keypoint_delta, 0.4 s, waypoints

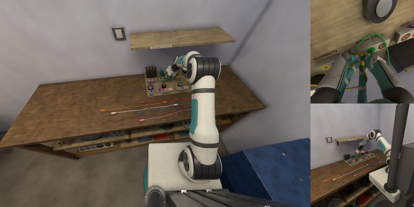R 126 662 801, -21 87 45, -41 -49 77, 6, tips 0 -12 144, 10 -2 148, 6 9 146, -6 9 146, -10 -2 148. Base. Camera 723, 0 81 58, 100 0 0

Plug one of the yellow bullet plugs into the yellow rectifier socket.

R499503500498497504503503495t500499499i498499495m501499497r500499497l502500494 B500501500
